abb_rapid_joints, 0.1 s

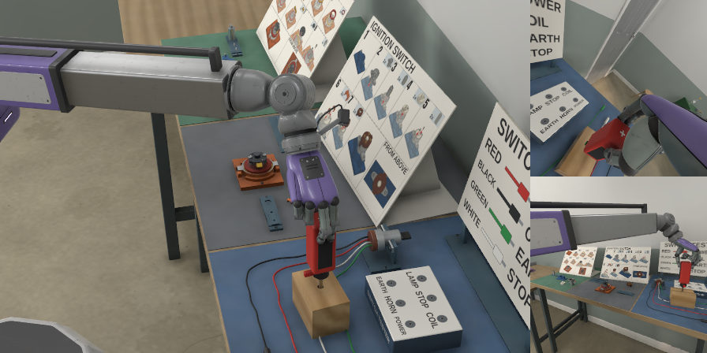R joints 10 96 298 -30 -74 56, 879 -219 210, 0 1 -100, 45 -89 -1, 36, tips 14 20 122, 22 70 123, 5 71 123, -8 29 64, -17 31 56. Torso joints 697. Base. Camera 1029 -1370 1153, -17 79 -58, 98 19 -3
MoveAbsJ [9.6,95.6,298.1,-29.6,-74.1,56.4], vmax, fine, tool0;
g_MoveTo 35.7;
Set_thumb [14.0,19.6,122.1];
Set_index [22.4,70.0,122.9];
Set_middle [5.5,70.5,122.9];
Set_ring [-7.6,28.7,64.0];
Set_little [-16.9,31.2,56.4];
Set_torso [697.1];
Set_base [0.0,0.0,0.0];

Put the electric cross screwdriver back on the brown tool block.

MoveAbsJ [9.6,95.5,297.4,-29.6,-74.0,56.4], vmax, fine, tool0;
g_MoveTo 20.7;
Set_thumb [16.0,41.6,116.1];
Set_index [22.4,60.0,120.9];
Set_middle [5.5,58.5,118.9];
Set_ring [-7.7,28.9,62.5];
Set_little [-16.3,30.8,57.8];
Set_base [-0.1,0.0,0.0];
